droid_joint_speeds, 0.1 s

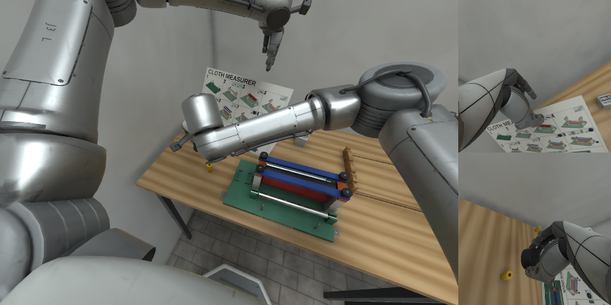R joints 100 11 -87 110 48 -69 72, 472 269 150, 21 -8 -98, 55 84 5, 38, tips 14 22 133, 27 76 136, 7 77 135, -11 47 60. L joints 116 49 -100 90 86 -62 69, 765 108 342, 0 0 -100, -100 -1 0, 24, tips 14 -23 134, 16 -79 136, 7 -47 80, -11 -43 71. Torso joints 695. Base. Camera 131 30 543, 63 24 -73, 35 -94 0

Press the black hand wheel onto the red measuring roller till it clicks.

[-0.21, 0.50, 0.31, 0.44, 0.16, -0.09, 0.40, 0.78, 0.000, 0.000, 0.000, 0.000, 0.000, 0.000, 0.000, 0.000, 0.000, 0.000, 0.000, 0.000, 0.00, -0.01, 0.00, -0.01, 0.00, 0.00, 0.00, 0.77, 0.000, 0.000, 0.000, 0.000, 0.000, 0.000, 0.000, 0.000, 0.000, 0.000, 0.000, 0.000, 0.000, 0.000, 0.000, 0.00]
